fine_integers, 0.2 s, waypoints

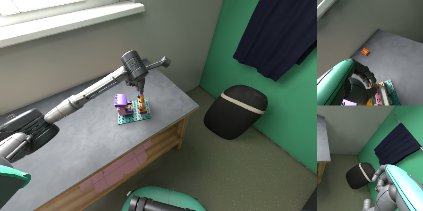R 379 -298 356, 1 0 -100, 100 0 1, 28, tips 16 17 107, 16 76 108, 7 43 74, -10 40 66, -22 40 59. L 542 196 120, 2 1 -100, -83 -55 -2, 6, tips 15 -36 124, 25 -57 125, 6 -56 125, -10 -43 56, -22 -42 51. Base. Head 12 40. Camera 174 18 507, 59 16 -79, 20 -98 -5
37934,-29817,35553,22215,22157,96,2754,1600,1721,10665,1631,7612,10771,663,4338,7417,-968,4006,6607,-2167,3960,5917,54171,19609,11968,-27488,14790,-128,577,1527,-3607,12372,2467,-5730,12535,581,-5638,12519,-1038,-4342,5553,-2230,-4217,5056,0,0,0,2101,6968

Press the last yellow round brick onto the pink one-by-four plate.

37974,-29800,35538,22217,22159,90,2770,1527,1673,10665,1629,7570,10768,665,4306,7360,-968,4009,6589,-2153,3961,5920,54166,19703,11433,-27494,14783,-118,0,1722,-5563,11594,2105,-4543,12123,558,-4847,12163,-1056,-4359,5544,-2189,-4225,5058,-6,3,1,2097,6966
